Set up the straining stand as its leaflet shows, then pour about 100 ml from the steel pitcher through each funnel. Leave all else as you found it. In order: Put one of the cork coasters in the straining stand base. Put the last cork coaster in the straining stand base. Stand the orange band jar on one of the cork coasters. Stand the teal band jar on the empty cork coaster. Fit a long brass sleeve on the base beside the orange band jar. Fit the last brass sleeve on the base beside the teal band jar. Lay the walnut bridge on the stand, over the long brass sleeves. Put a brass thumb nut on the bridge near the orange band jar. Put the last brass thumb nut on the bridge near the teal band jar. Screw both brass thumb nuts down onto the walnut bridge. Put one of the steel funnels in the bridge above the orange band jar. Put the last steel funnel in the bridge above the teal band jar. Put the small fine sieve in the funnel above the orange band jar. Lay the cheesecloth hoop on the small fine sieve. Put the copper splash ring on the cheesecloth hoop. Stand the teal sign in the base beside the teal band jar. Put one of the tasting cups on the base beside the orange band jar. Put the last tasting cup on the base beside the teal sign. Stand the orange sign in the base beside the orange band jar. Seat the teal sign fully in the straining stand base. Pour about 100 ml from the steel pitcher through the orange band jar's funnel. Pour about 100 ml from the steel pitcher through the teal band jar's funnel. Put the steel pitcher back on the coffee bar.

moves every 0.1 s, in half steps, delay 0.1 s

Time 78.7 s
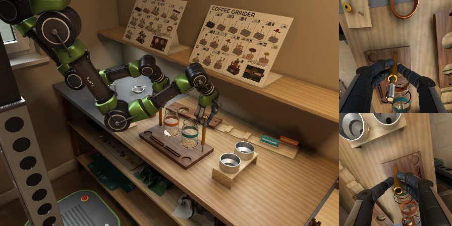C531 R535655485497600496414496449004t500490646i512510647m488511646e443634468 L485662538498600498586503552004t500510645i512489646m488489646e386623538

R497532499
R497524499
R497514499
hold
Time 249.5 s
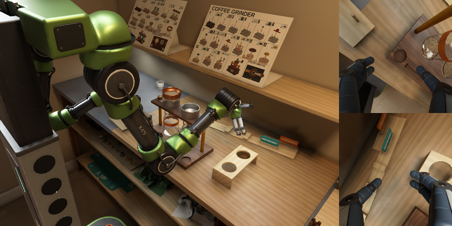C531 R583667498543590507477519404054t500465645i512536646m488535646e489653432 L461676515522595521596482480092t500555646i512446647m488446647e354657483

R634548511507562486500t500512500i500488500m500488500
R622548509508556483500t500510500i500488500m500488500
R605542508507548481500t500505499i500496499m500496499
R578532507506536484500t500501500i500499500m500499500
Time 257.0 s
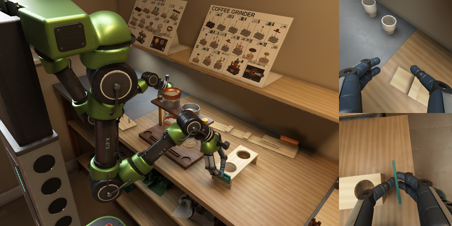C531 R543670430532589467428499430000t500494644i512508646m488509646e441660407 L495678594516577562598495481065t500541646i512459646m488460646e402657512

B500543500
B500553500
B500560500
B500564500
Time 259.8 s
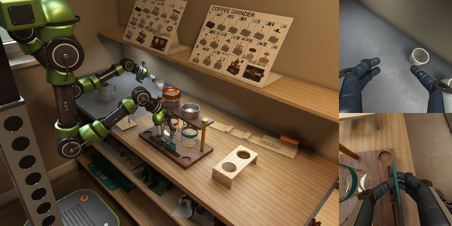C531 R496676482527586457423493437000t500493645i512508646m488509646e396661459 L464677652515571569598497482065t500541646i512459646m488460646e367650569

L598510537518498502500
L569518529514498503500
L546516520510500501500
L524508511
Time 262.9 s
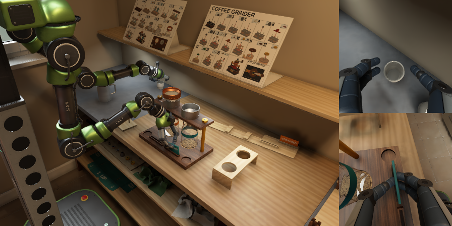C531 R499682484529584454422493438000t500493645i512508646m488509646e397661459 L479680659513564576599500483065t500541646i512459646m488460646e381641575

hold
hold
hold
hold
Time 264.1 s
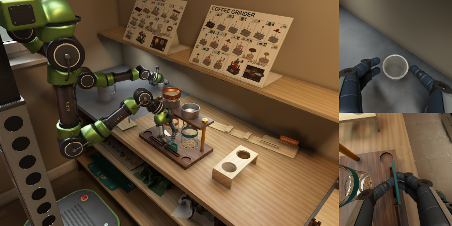C531 R497676482528584454422492438000t500493645i512508646m488509646e397661459 L479688659513564575599500483065t500541646i512459646m488460646e381641575

hold
hold
R500498500499500498500
R501500502498500497500
R500502504496500493500
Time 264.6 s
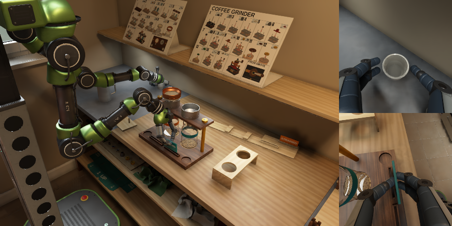C531 R497676482529584454422493438000t500493645i512508646m488509646e397661459 L479688659513564576599500483065t500541646i512459646m488460646e381641575

R502506506493500493500
R503506508491500489500
R504508507491500489500
R504508507491498489500
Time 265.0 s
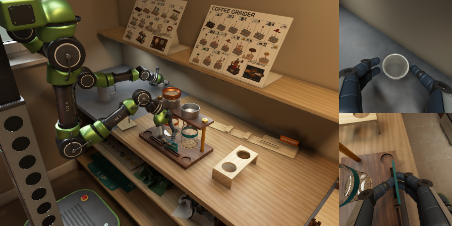C531 R498677483533581451422494438000t500493645i512508646m488509646e396661458 L479688659513564575599500483065t500541646i512459646m488460646e381641575

R503508505492498491500
R500508504493500493500m500475485
R499510503
R498512504
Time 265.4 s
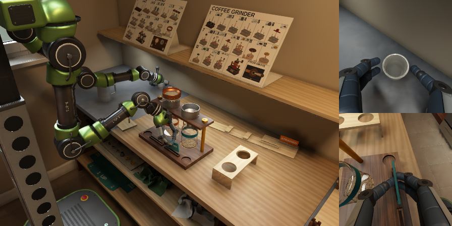C531 R499679484537576447422495438000t500493645i512508646m488509646e395661457 L479688659513564576599500483065t500541646i512459646m488460646e381641575

R495512503
R495510503501500502500
R496506500506500506500
R499504498511500510500
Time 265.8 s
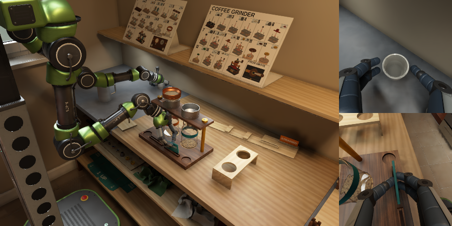C531 R498681484536576447422494438000t500493645i512508646m488509646e395661456 L479688659513564575599500483065t500541646i512459646m488460646e381641575

R503504493515500512500
R505504492512500511500
R504506495510500508500
R501506497
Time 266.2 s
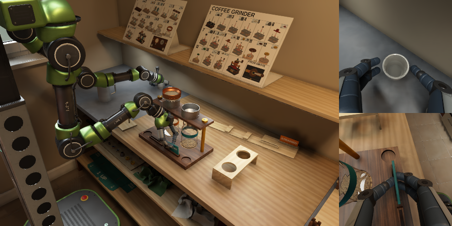C531 R499682484531583453422494438000t500493645i512508646m488509646e396661458 L479688659513564575599500483065t500541646i512459646m488460646e381641575

R498506497501500502500
hold
hold
R499500498500500500500
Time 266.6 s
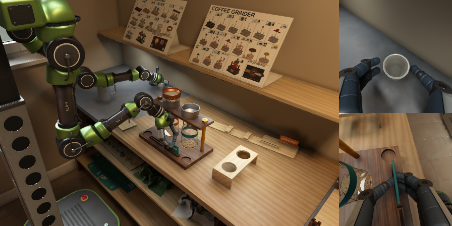C531 R499682484531583453422494437000t500493645i512508646m488509646e396661458 L479688659513564575599500483065t500541646i512459646m488460646e381641575

hold
R499500498
R499500498 L499498498
R499498498
hold
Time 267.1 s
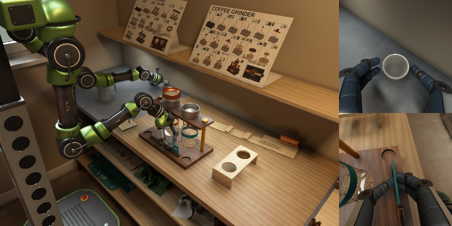C531 R499682484531583453422494437000t500493645i512508646m488509646e396661458 L479688659513564575599500483065t500541646i512459646m488460646e381641575

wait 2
Rt500524487i500476486m500476487 Lt500499500i500501500m500501500
R497500499t500512495i500488495m500488495 Lt500491500i500509500m500509500
Rt500499500i500500501m500500501 Lt500488500i500512500m500512500
Rt500498500i500501500m500501500 Lt500488500i500512500m500512500
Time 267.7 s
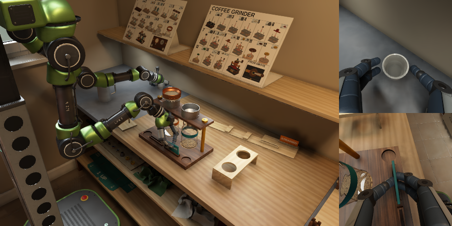C531 R499682484531583453422494437000t500492645i512508646m488509647e396661458 L479688659513564575599500483056t500537646i512464647m488464647e381641575

Rt500497499i500502499m500502499 Lt500488500i500512500m500512500
Rt500497499i500504499m500503499 Lt500498499i500501499m500501499
Rt500491500i500509500m500509500 Lt500493498i500504499m500503499
Rt500483500i500517500m500517500 Lt500489496i500507498m500506498
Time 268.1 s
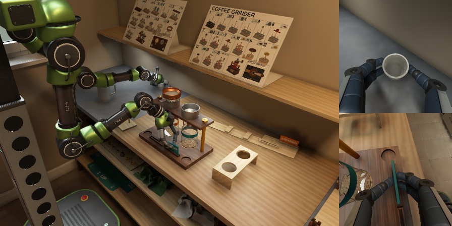C531 R499682484531583454422494437007t500488645i512511646m488512646e396661458 L479688659513564576599500483046t500532646i512469647m488469647e381641575

Rt500477501i500523501m500523501 Lt500489497i500509498m500508498
Rt500478500i500523500m500522500 Lt500489497i500510498m500510498
Rt500485500i500515500
Ri500508500
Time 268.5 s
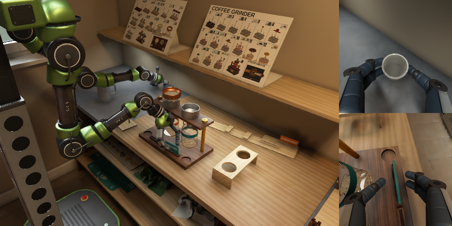C531 R499682484531583454422494437055t500463646i512535646m488536647e396661458 L479688659513564575599500483044t500530645i512469647m488469647e381641575

hold
hold
hold
R499500498 L496492498500502500500
R499504498 L496480493500504500500
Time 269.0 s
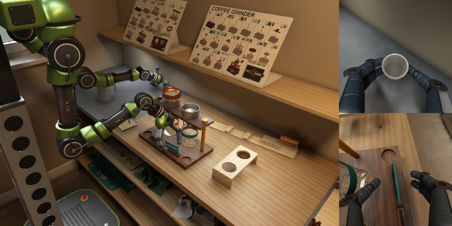C531 R499682484531583454422494437065t500459645i512540647m488541647e396661458 L479688659513564575599500483044t500530645i512469647m488469647e381641575

R499506498 L484470479498514501500
L468466459497528502500
L450468430496546505500
L437472410496562505500
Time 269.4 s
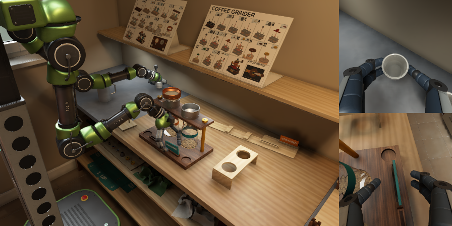C531 R499683484531583453422494438065t500459645i512540647m488541647e396661458 L475683652523566572595501469044t500530645i512469647m488469647e372647571

R497490499 L432478394498574504500
R499480498 L430484388497580502500
R491466501495498496500 L431490385496582500500
R476456504487494492500 L431494385497582499500
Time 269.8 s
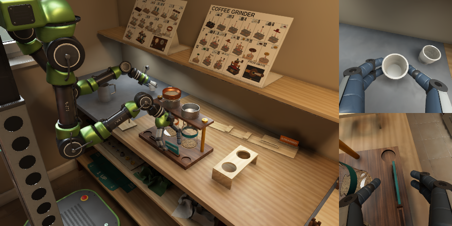C531 R499680484531583453422494437065t500459645i512540647m488541647e396661459 L464680633550568554572502431044t500530645i512469647m488469647e356656564

R448454515474488481500 L432498384498582497500
R419458526460482471500 L431500385498582497500
R401464542454476466500 L431502385498582497500
R397468557455470467500 L429502386498580494500
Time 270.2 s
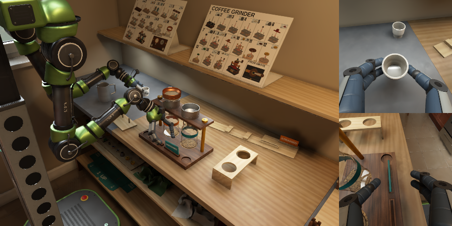C531 R490673486544570443426492433065t500459645i512540647m488541647e392660453 L454680615569567528537501407044t500530645i512469647m488469647e348659559

R401472579460468476500 L433502393498576494500
R408474600470466486500 L441500405498568494500
R421476620482464498500 L453500428499554498500
R437480634494462509500 L467500450499538498500
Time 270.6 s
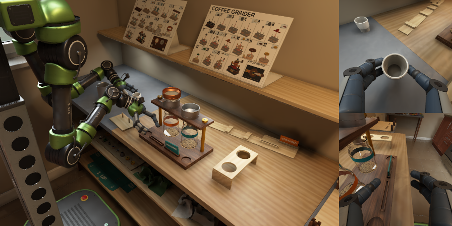C531 R472667503566548443442485420065t500459645i512540647m488541647e399659442 L443680595577564493490500400044t500530645i512469647m488469647e342660556

R458486644504460517500 L480498470498522501500
R475490649512458523500 L489498483
R493496652519458526500
R508500652525456527500
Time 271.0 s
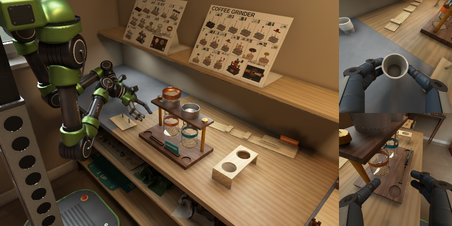C531 R466665529572558462465484408065t500459645i512540647m488541647e405661455 L440680591575564485481500402044t500530645i512469647m488469647e342660556

R521504651527456528500
R532508649529454526500
R539510649527454523500
R545514647527456520500
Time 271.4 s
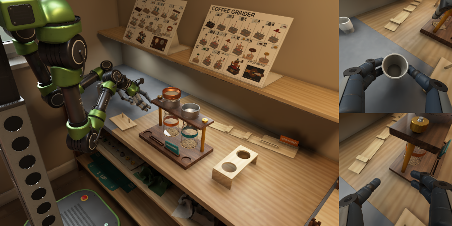C531 R469667553569571487488493401065t500459645i512540647m488541647e407662465 L440680591575564485481500402044t500530645i512469647m488469647e342660556

R550516644525456517500
R554520642523456514500
R558522641520458509500
R558522641517460504500
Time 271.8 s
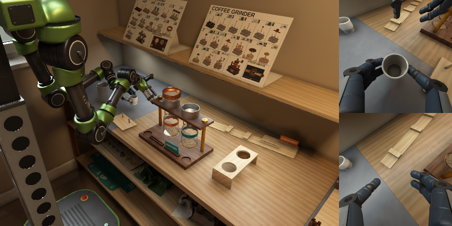C531 R478671582561578516517507402065t500459645i512540647m488541647e414660481 L440680591575564485481500402044t500530645i512469647m488469647e342660556

R558524641513462499500
R558524641510462493500
R556524642505464490500
R552524640502464484500
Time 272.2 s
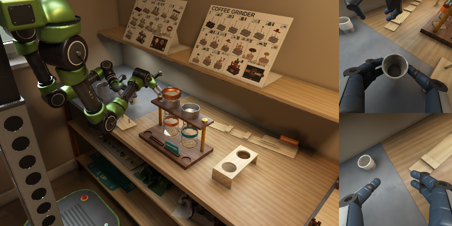C531 R487676607558575533539510408065t500459645i512540647m488541647e423654497 L440680591575564485481500402044t500530645i512469647m488469647e342660556

R541520630499468484500
R531514614498472482500
R519506588499480484500
R511502562500486488500
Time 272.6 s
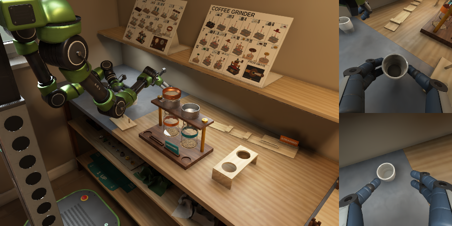C531 R492680628559569542555504416065t500459645i512540647m488541647e430645513 L441680591575564485481500402044t500530645i512469647m488469647e342660556

R506498534500492493500
hold
R502496503502498499500
L499500498
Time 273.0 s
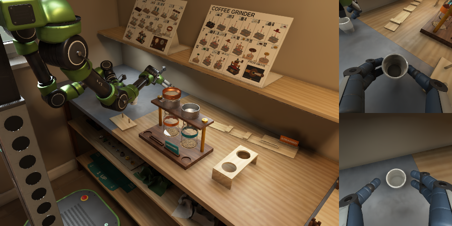C531 R493680633560568543558502418065t500459645i512540647m488541647e432642516 L440680591575564485481500402044t500530645i512469647m488469647e342660556

hold
hold
L499498498
hold
R501498497
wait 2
R501498497
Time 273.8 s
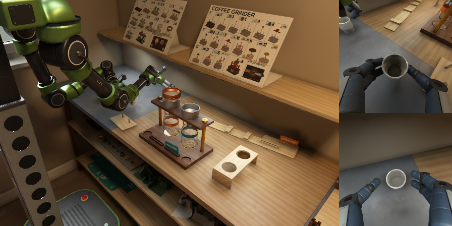C531 R493680633559567544558502418065t500459645i512540647m488541647e432642516 L440680591575564485481500402044t500530645i512469647m488469647e342660556

R503498498498500504500
R507500503494500509500
R513504508486500516500
R515512512481500519500
R513522508485500517500
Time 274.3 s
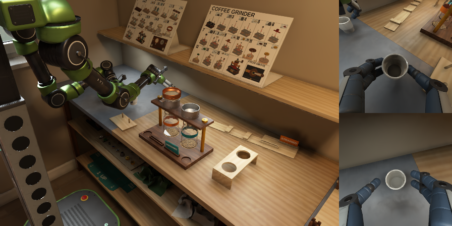C531 R495681634555573540558502418065t500459645i512540647m488541647e435637521 L440680591575564485481500402044t500530645i512469647m488469647e342660556

R505532504490500511500
R502532499
R501524497 Lt500490498i500511497
R501514497
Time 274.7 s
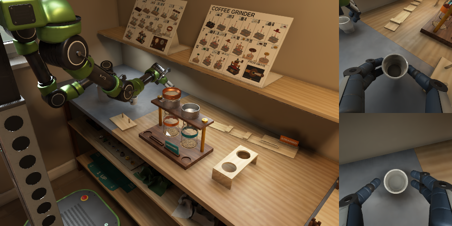C531 R496686635550579536558500418065t500459645i512540647m488541647e438633524 L440680591575564485481500402044t500530645i512469647m488469647e342660556

hold
R499500498
R499496498500500500500
hold
Rt500504500i500496500m500496500
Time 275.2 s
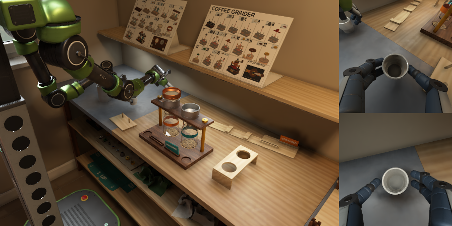C531 R496688635550579536558500418065t500459645i512540647m488541647e438632524 L440680591575564485481500402044t500531645i512469646m488470647e342660556

Rt500512500i500488500m500488500
Rt500512500i500488500m500488500
Rt500512500i500488500m500488500
Rt500502500i500496500m500492500
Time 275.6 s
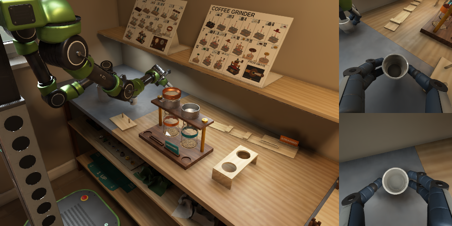C531 R496687635550579536558500418048t500467646i512532647m488532647e438632524 L440680591575564485481500402044t500531645i512469646m488470647e342660556

Rt500504499i500497499m500498499
Rt500509497i500495498m500495498
Rt500513497i500493498m500494498
Ri500492498m500492498
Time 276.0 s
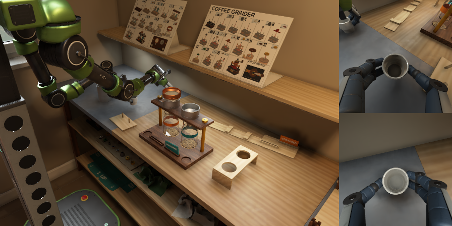C531 R496687635550579536558500418045t500469645i512531647m488531647e438632524 L440680591575564485481500402044t500531645i512469646m488470647e342660556

R498492497503500498500i500490498m500491498
R498484497506500494500
R493468493508500490500
R487456484510500489500
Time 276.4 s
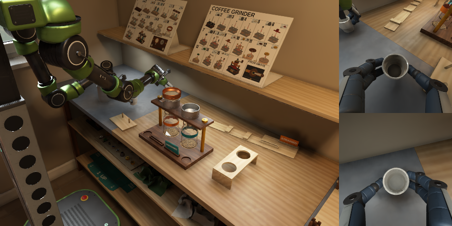C531 R496685635552576538558501418044t500470645i512531647m488531647e437635523 L440680591575564485481500402044t500531645i512469646m488470647e342660556

R483456463514506489500
R480466439518512491500
R478476412514518500500
R476480394511522510500
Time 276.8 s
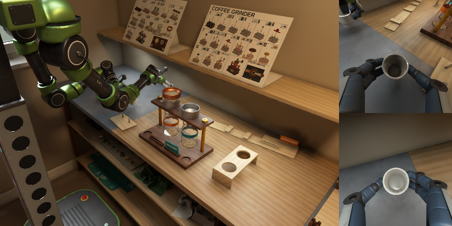C531 R493679626558570541553506415044t500470645i512531647m488531647e430645511 L440680591575564485481500402044t500531645i512469646m488470647e342660556

R473478384507526515500
R467478383503528515500
R463476384500528512500
R459476386499528510500
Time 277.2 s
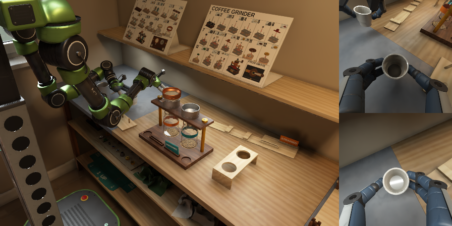C531 R488675606558574534539512409044t500470645i512531647m488531647e423654496 L440680591575564485481500402044t500531645i512469646m488470647e342660556

R458478387497528507500
R458478387493530504500
R456478388488532500500
R456478388487532499500
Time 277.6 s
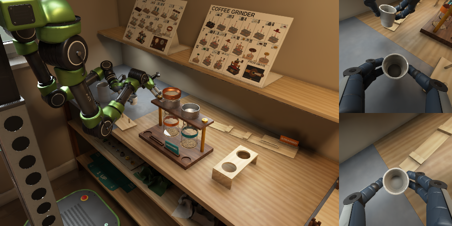C531 R481671586560577522522510403044t500470645i512531647m488531647e416659483 L440680591575564485481500402044t500531645i512469646m488470647e342660556

R458480387487532494500
R458482387486534493500
R460484387482534490500
R462484386481536489500
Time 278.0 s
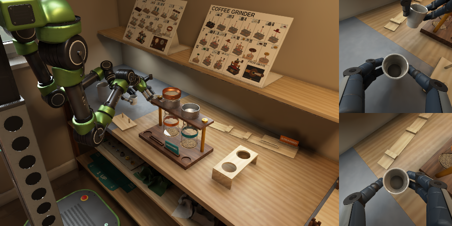C531 R474668569565576507506503400044t500470645i512531647m488531647e411661475 L440680591575564485481500402044t500531645i512469646m488470647e342660556

R465486387480536487500
R468488385480536484500 L501498497
R473490384478536481500 L504498488
R478494381478536481500 L507498474
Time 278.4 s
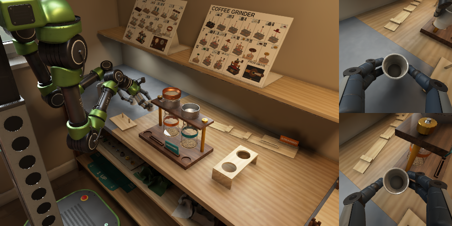C531 R469666546571568482482492402044t500470645i512531647m488531647e406662463 L441680590575564485481500402044t500531645i512469646m488470647e342660556

R484500377481534489500 L514498448500502500500
R495506370484532498500 L524496423
R505508364485536510500 L534488395500504500500
R514506355485542517500 L541476376502504499500
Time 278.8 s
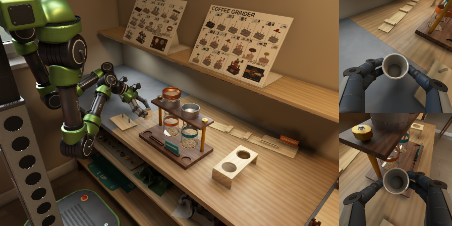C531 R467666524567563461463483409044t500470645i512531647m488531647e403661452 L445680579575565484480500402044t500531645i512469646m488470647e340661552

R530500355485544517500 L545464364502506499500
R548494357485540514500 L545458359501506497500
R566490362488532510500 L545462356499506498500
R578490366488524508500 L543472353
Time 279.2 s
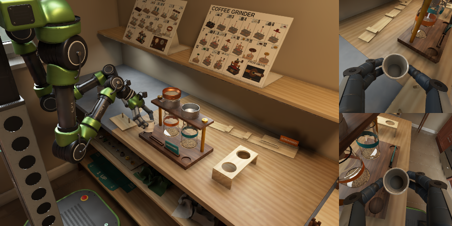C531 R473666501551565444446473420044t500470645i512531647m488531647e399660449 L452674558575564483477501403044t500531645i512469646m488470647e339661549

R587488372492514505500 L541494354500504500500
R594488377493508504500 L537514359
R602488382498502504500 L534526376500504500500
R608490387500496504500 L528528396
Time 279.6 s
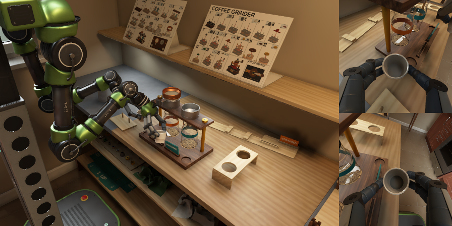C531 R490664477542564436441467427044t500470645i512531647m488531646e393660455 L460675531574565482475501403044t500531645i512469646m488470647e341661546

R612492394505486508500 L520520425500502500500
R613498406511474510500 L512510449
R602506429518460510500 L506502472
R581518459527446509500
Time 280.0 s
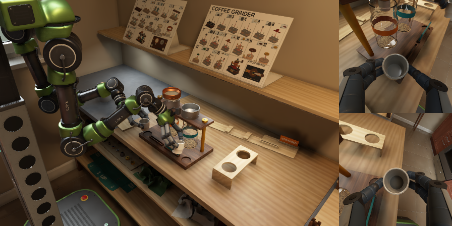C531 R510664461545571446453468418044t500470645i512531647m488531646e402661463 L464677520574565481474501403044t500531645i512469646m488470647e343661545

R542530502534436504500
R506538534538434499500
R474544555540436496500
R460544557536444493500
